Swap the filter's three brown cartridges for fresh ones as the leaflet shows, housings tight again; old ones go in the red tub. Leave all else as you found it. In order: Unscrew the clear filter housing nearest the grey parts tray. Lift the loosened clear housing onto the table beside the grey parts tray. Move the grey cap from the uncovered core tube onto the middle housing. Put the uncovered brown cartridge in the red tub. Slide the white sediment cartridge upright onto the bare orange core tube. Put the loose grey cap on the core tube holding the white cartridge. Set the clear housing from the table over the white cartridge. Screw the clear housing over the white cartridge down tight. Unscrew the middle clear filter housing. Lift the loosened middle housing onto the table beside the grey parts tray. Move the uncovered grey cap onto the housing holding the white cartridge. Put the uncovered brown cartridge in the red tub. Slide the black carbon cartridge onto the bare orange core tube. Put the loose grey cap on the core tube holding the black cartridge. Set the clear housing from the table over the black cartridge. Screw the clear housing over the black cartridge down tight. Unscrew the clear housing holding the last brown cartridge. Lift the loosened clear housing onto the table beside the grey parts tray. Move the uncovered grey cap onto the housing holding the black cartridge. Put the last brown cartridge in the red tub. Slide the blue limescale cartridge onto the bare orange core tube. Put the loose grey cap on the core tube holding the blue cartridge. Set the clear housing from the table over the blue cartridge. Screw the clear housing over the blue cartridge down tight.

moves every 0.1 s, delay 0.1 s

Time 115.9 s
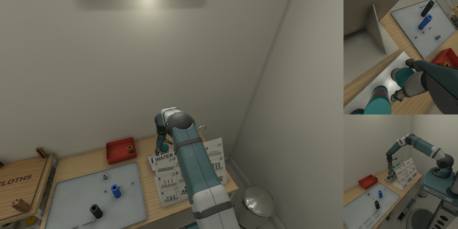C539 R494700417545580540440560447096t512522628i526641599m504645610e507589345

R491504506500439500500
R490506504500447500500
R491505503500459500500
R495503501500476500500
hold
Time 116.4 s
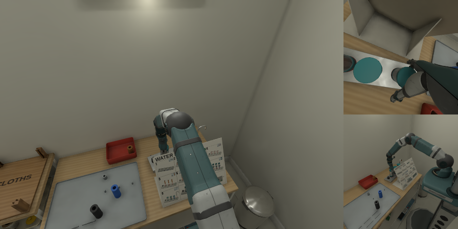C539 R488702420497580560505560420096t512521628i526641599m504645610e507589345

R500500500
R500500500500500500500
hold
Rt505497500i499498503m500494505
Rt503497500i498498503m500492506
Rt499497500m500492506
Rt498507500i499495505m500494504
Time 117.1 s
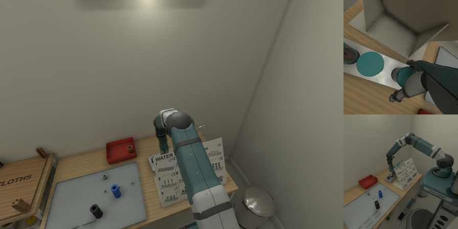C539 R487703420494580560508560420096t515519628i525640601m504639615e507589345

Rt500518498i499494506m500495503
Rt501518498i500494505
Rt502515498i500495505m500497502
Rt502509498i500496504m500497501
Rt501504499
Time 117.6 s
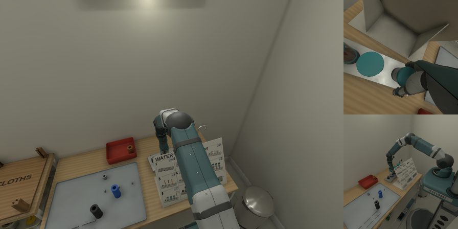C539 R488703420494580560508560420079t515539626i524632609m504632619e507589345

Rt500499499i499494504
Rt499497500i499493505m500498501
Rt500500499i499493505
Rt502509497i499492505
R500500502500503500500t503514495i499492505m500499500
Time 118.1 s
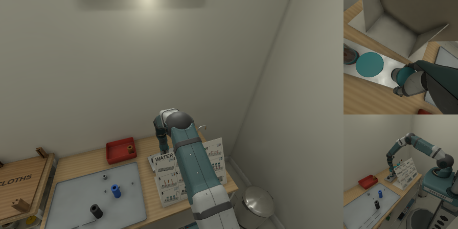C539 R488703420494580560508560420072t515540625i523624615m504629620e507589345

R503500501501517500500t504516494
R507500501501534500500t503516494
R510500499500549500500t503515494i499495503
R511501496500557500500t502514494
R510501494500561500500m500498500
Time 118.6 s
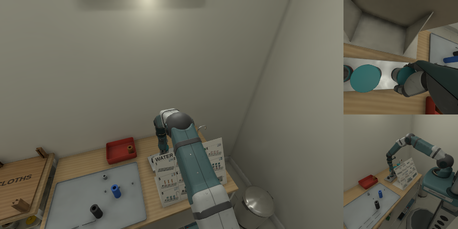C539 R492703419525580554467560427068t517544623i523625614m504629620e507591346

R509500492501562500500m500497501
R507501490501562500500
R505501489500562500500
R502501488500562500500
R500501488500562500500
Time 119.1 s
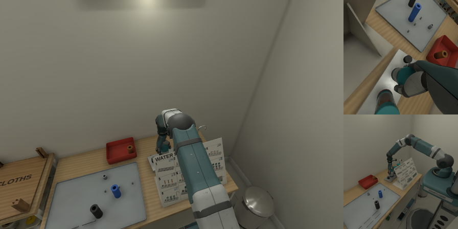C539 R496703412560580503420560495068t517544623i524625614m504629619e509592347

R497501488500562500500
R495501489500562500500
R492501491500562500500
R491501493500562500500
R490501495500562500500
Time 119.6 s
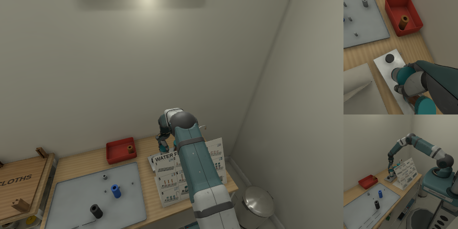C539 R492703405530580448459560569068t517544623i524625614m504628619e511589346

R489501497499562500500
R489500500499562500500
R489501503499562500500
R490501505500562500500
R491501507500562500500
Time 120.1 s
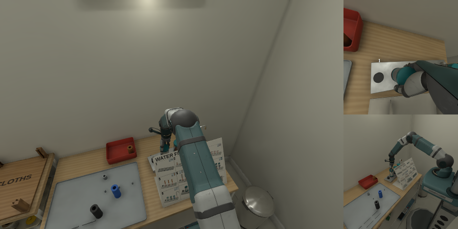C539 R484703405468580449542560568068t517544623i524625614m504628619e510586345

R493501509499562500500
R495501511499562500500
R498501512500562500500
R500501512500562500500
R503501511500562500500
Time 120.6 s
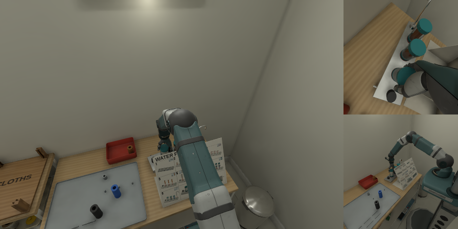C539 R480703413440580505580560494068t517544623i524625614m504628619e508586344

R505501510500561500500
R506501508500553500500
R506501506500542500500
R503501503500525500500
hold
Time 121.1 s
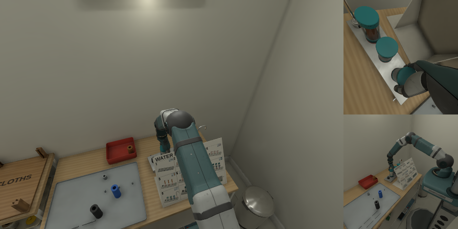C539 R484703419467580550544560433068t517544623i524625614m504628620e507588345

hold
hold
Rt494490502i501503497m500508495
Rt491486503i502503498
R499500501t491486503i503503498m500508495
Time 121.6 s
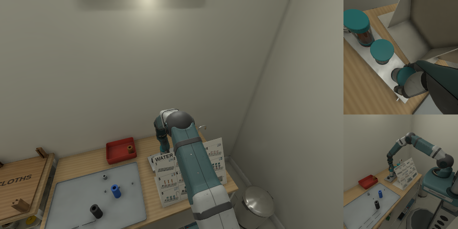C539 R484703419469580551542560431079t512536625i525626614m504634616e507588345

Rt496494501i503503498m500507496
Rt503504499i502503497
Rt505506499i500503497m500504497
Ri498503498m500503498
Rt502503499i496503497
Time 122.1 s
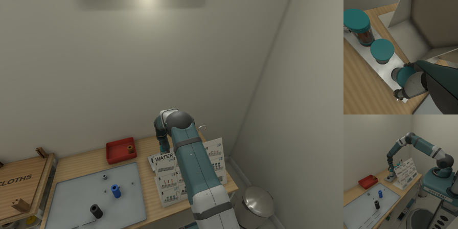C539 R484703419469580551542560432086t512535625i526629611m504642611e507588345

R500500500t501500500i496503497m500502499
Rt501498501i499504497
Rt501497501i502506495m500501500
Rt500496501m500501500
R500499500500498500500t499494501
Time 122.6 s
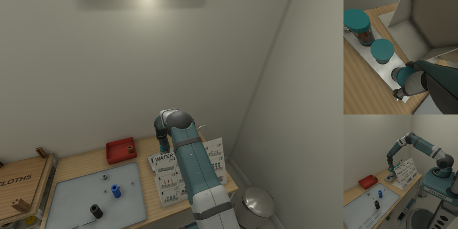C539 R484703419469580551542560432093t514533626i525636605m504645610e507588345

R498496498500485500500t499494500i501503497
R497494495500470500500t499494500
R496494492500455500500t499495500i501503497
R495496491500447500500t500497501i501502497
R496497490501443500500t500498501i501502497
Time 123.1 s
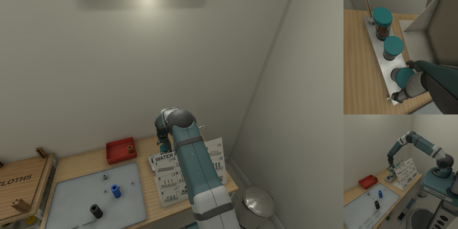C539 R481701415446580526572560466096t512524627i526640601m504645610e508585344

R498499490501442500500t500498501i500503497
R501500489500442500500t500497501i500503497
R503500490500442500500t500497500
R504500490500442500500t499498500i500502497
R506500491500441500500t499500500i500502497
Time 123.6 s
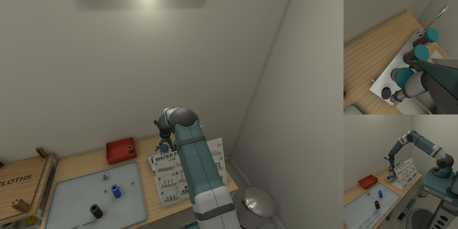C539 R482701408450580467566560544096t512521628i526642600m504645610e510584344

R508500493500442500500t501500500
R510500494500442500500t500501500
R510500497500442500500
R511500499500441500500t499499500
R511500501499442500500
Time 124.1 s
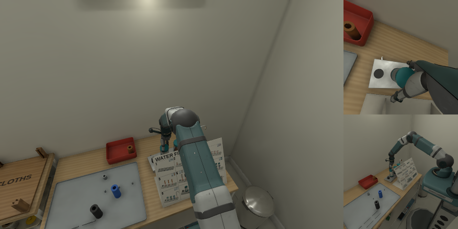C539 R489701404503580440496560580096t511521628i526641600m504645610e511587345

R511501502499442500500
R510503505500442500500
R509505506500443500500
R507506507500450500500
R505505506500461500500
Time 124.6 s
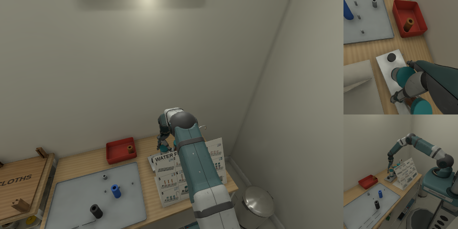C539 R495703408552580469431560541096t511520628i526641600m504645610e510591347

R503503504500478500500
R501501501500492500500
hold
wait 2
Rt504497500i500499501m500494505
Ri498494506m500492506
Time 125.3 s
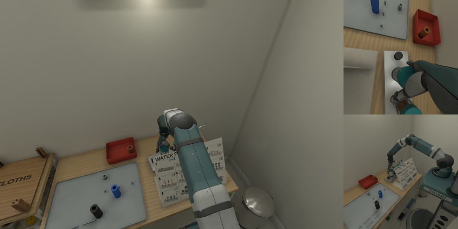C539 R496703409557580480425560527096t511520628i526641601m504645610e510592347

Rt500497500i498494506m500492506
Rt499508500i498494506m500494504
Rt501518499i499493506m500495503
Rt501518499i499493506
Rt501514498i500494504m500497501
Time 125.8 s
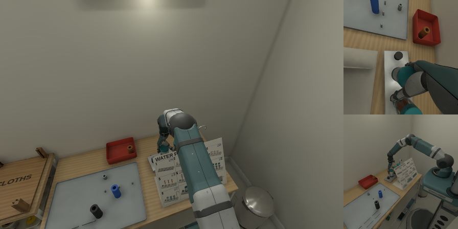C539 R496703409557580480425560527087t514529628i524629611m504633618e509592347

Ri499493505
Rt501506499i499494504m500498501
Rt502505498m500497501
Rt502505498
Rt501504498
R502500499500503500500t498502499m500498500
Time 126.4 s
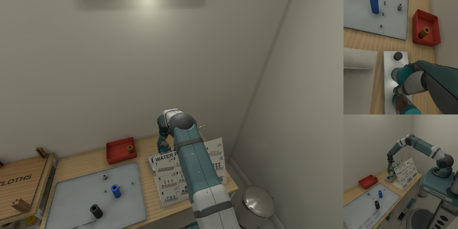C539 R496703409557580480425560527072t515540625i523625614m504629620e510592347

R501500497500516500500m500497501
R499500494500531500500t497502499
R497500492500545500500
R494500492500554500500
R492500493500559500500
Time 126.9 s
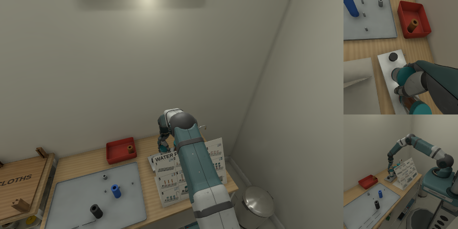C539 R494703406541580457445560558072t512540625i524625614m504629619e510590347

R491499495500559500500
R490499497500559500500
R490500499500559500500
R490500501500560500500
R490499503500560500500
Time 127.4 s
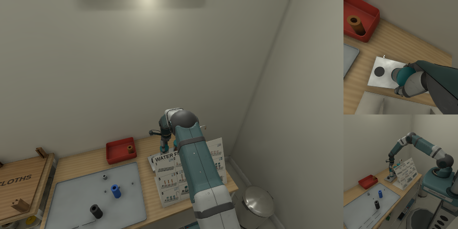C539 R486704404484580442521560577072t512540625i524624615m504628620e511587345

R491499506499559500500
R493500507499559500500
R495501508500560500500
R496501509500560500500t503502500i498497502m500500501
R498501509499560500500t504502500m499500501
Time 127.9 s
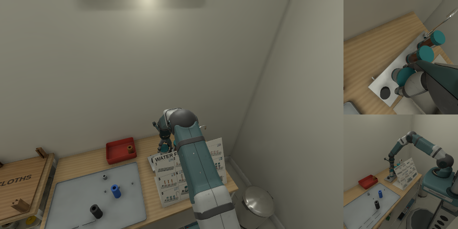C539 R480703410442580484577560522071t511540625i525623616m504628620e509586344

R500501510499560500500t504502500
R503501509499560500500t503502499
R504501508500558500500t502503499i497497502m499497501
R504501506500551500500
R504500505500540500500
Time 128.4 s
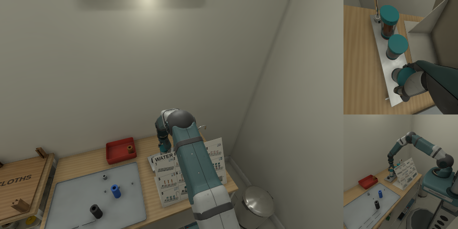C539 R482703418455580541559561447071t514540625i527623616m503629620e507587344

R502500503500524500500t499503499m501500500
R500500502500510500500t498503499i498498502m502500500
Rt498503499m503500500
Rm502499500
Rt496491502i501504497m501507496
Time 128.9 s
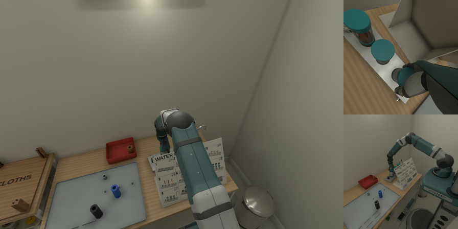C539 R484704419468580551542560432070t512541624i527623616m505629620e507588345

Rt496484503i502503498m500508495
R498500500t498483503i502503498m499508495
Rt501494501i501503498m499507496
Rt502502500i500503498
Rt501502500i498503498m500503498
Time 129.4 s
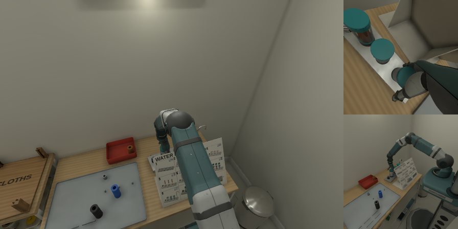C539 R484704419468580551542560432093t510526627i530628612m505641613e507588345

Ri497503498m500503498
R501500500t500498500i498503498m500503498
Rt499495500i501503497
hold
Rt501496500i500503497m500501499
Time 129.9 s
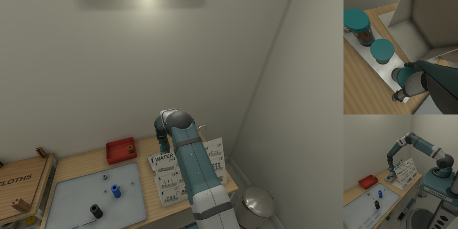C539 R484704419469580551542560432096t509523627i528630611m505644610e507588345

Ri498503497
R499500500t502498500
hold
Ri499503497
R500494500i498503497
R500483500i498503497
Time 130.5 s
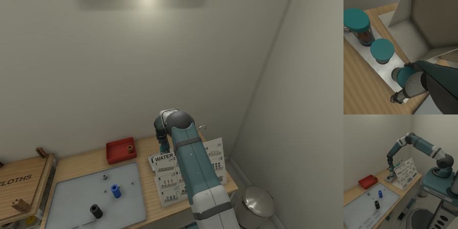C539 R484703419469580551542560432096t512520627i525630611m505645610e507588344

R500467500i498503497
R500453500i499503497
R504451502500501500500i501503497
R513459506500503500500i502503497
R527473513499505500500
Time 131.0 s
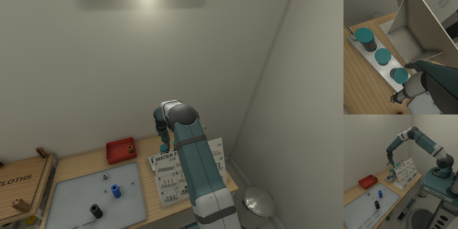C539 R486683420469579552540561432096t512520627i524629611m505645610e510576339

R543485522499508500500
R549494524500510500500
R544497521500509500500
R529505514500506500500
R514518506
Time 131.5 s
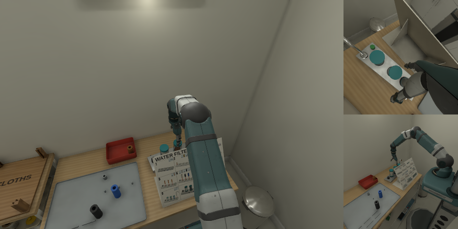C539 R506679430477580555531560426096t512520627i525629611m505645610e519579343

R504531502
R500540500
R500541500
R500537500
R500529500
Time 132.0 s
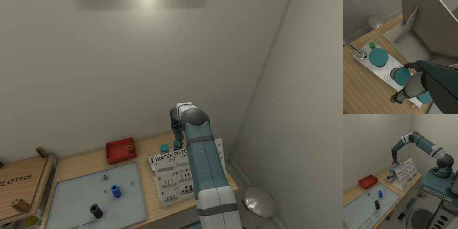C539 R508697430477580555530560426096t512520627i525629611m505645610e519589348

R499521500
R499513500
R500507500
hold
hold
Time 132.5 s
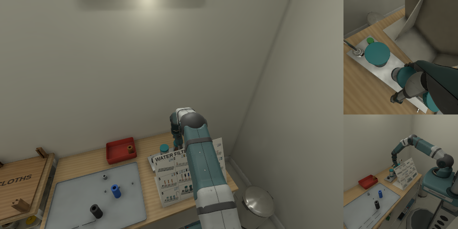C539 R508704430477580556530560426096t512520627i525629611m505645610e519593350

hold
Rt503496500i498494505m499492506
Rt502495500i498493505
Rt499498500i498496503m500492506
Rt500515499i500502498m500493504
Ri499494504m500494503
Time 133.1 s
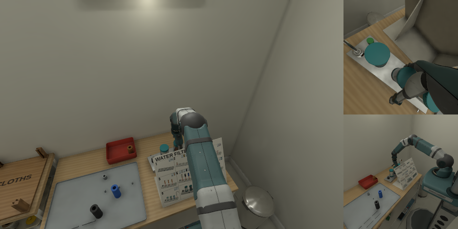C539 R508704430477580556530560426095t512520627i523626614m504635617e519593350

Rt502516499i499492505m500495503
Rt502512498m500496502
hold
Rt502508498
Rt503512496
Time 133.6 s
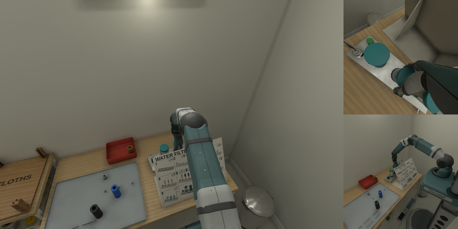C539 R508704430477580555530560426072t515539625i523623616m504629620e519593350

Rt504516494
Rt502514495
R499500501501497500500t501511496i499493504m500499500
R497500499501483500500i499496503m500498501
R494500496501467500500i500494504m500497501
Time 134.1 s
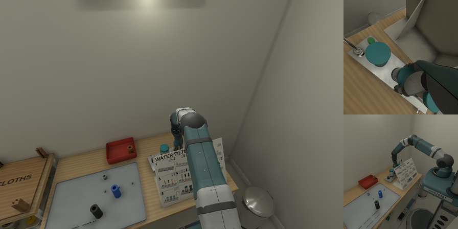C539 R507704430472580553537560429069t517544624i523626614m504630619e519593350

R493500493501452500500
R493500491501443500500
R494500489501439500500
R496499488500439500500
R499500488500438500500
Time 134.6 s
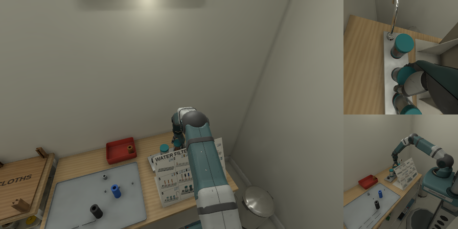C539 R502703424440580507579560490069t517543624i524625614m504629619e520591349

R502500488500438500500
R505499488501438500500
R507500489500438500500
R509500491500438500500
R511499493500438500500
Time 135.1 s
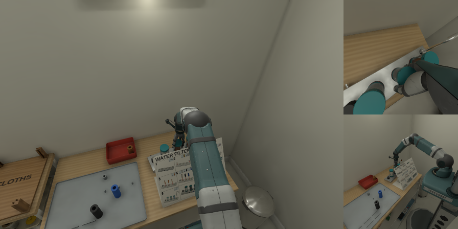C539 R506703416466580450545560566069t517543624i524625614m504629619e522592350

R512499496500439500500
R512499498499439500500
R512499501499438500500
R512500504499438500500
R511499506500438500500
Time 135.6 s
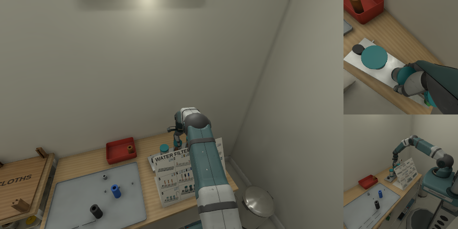C539 R514703416528580447462560570069t517543624i524625614m504629619e522596351

R509499508499438500500
R507500510499438500500
R505500511499438500500
R502499512500438500500
R500500512500438500500
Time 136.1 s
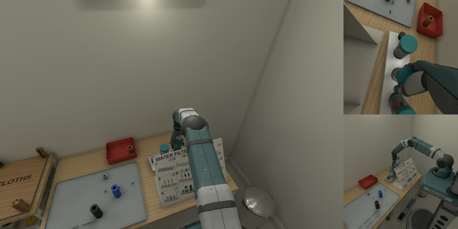C539 R519703423560580501420560498069t517543624i524625614m504629619e521598351

R497499511500438500500
R494499511499439500500
R492500509500438500500
R491499507500440500500
R491499505500447500500
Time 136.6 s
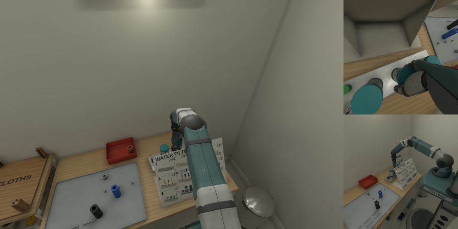C539 R514703430527580553464560428069t516543624i523625614m504629619e519596351

R492500503500458500500
R495499501501475500500
hold
hold
hold
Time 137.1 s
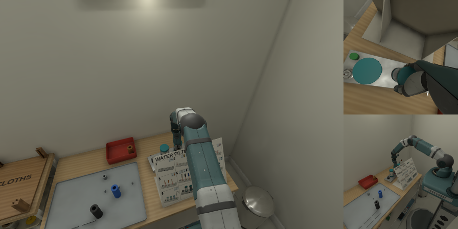C539 R511703431504580560495560420069t516543624i523625614m504629619e519595350

Rt493488503i501503498m500508495
Rt491484503i502503498
Rt490484502i503503498m500508495
Rt498495500i503503498m500506496
Rt503502500i501503498
Rt504503500i499503497m500503498
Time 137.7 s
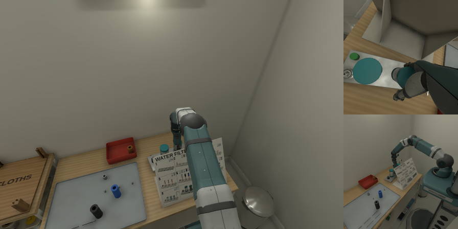C539 R511703431504580560495560420091t508528627i527629611m504639613e519594350

Rt503501500i499503497
Rt502496500i499503497
Rt501494501i500505496m500501500
Ri500505495
Rt500496501m501501500
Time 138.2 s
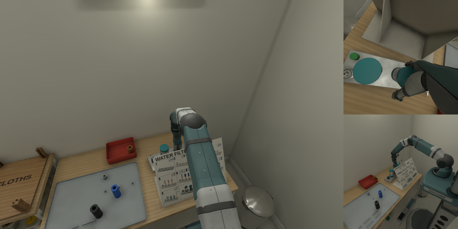C539 R511703431504580560495560420096t512525628i526636606m504642611e519594350

Rt500496500i500503497m501502499
R500500500500502500500t500499500i500503497
R503496499500516500500t500501500m500502499
R506493497500533500500t500501500i500503497
R508493495500548500500t500499500
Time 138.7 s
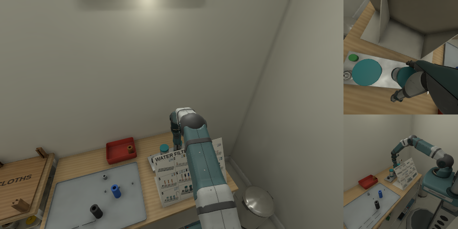C539 R512702431513580559483560422096t512523628i526638603m505645610e519594350

R509496494500557500500i500502497
R508499492500561500500t500498500i501502497
R507500491499562500500
R505500489499562500500i501503497
R502499489500562500500i500503497
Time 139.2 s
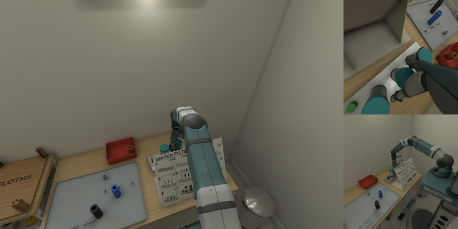C539 R518700425557580519425560474096t512521628i526640602m504645610e520596351

R500500488500562500500
R497500489500562500500i500502497
R495500490500562500500i500502497
R493500492500562500500
R491500494500561500500
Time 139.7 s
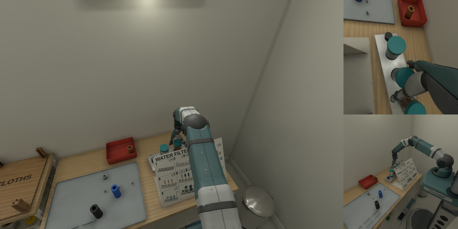C539 R516701417543580458442560555096t512521628i526641600m504645610e522595351

R489500495500561500500i500503497
R489500497501562500500
R489500500501562500500
R489499503500562500500
R489500505500562500500i500499501
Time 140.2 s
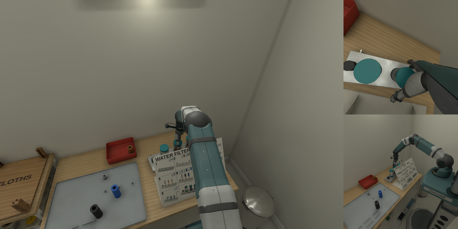C539 R509700416483580442522560577096t512521628i526644597m504645610e523591350

R491500507500562500500
R493499509500562500500
R495499510500562500500i500499502
R497500511500562500500
R499501511500562500500i501500500
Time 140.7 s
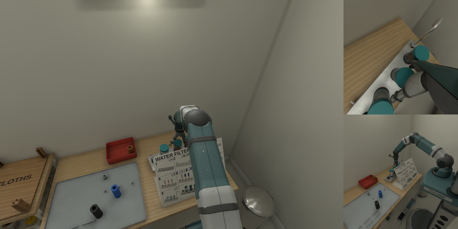C539 R503700421441580488578560515096t512521628i526643598m504645610e521589348

R502501511500562500500i501502497
R504503511500562500500i500503497
R506505510500560500500
R506506508500552500500i500502497
R506505506500542500500i500500499
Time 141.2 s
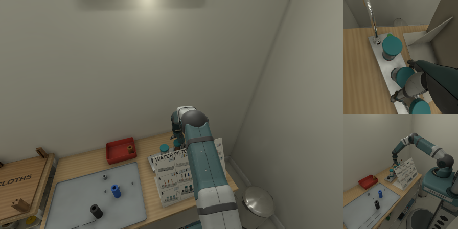C539 R506702429462580546551560438096t512521628i526643597m504645610e519591349

R504503503500525500500i500498502
hold
R500500500
hold
hold
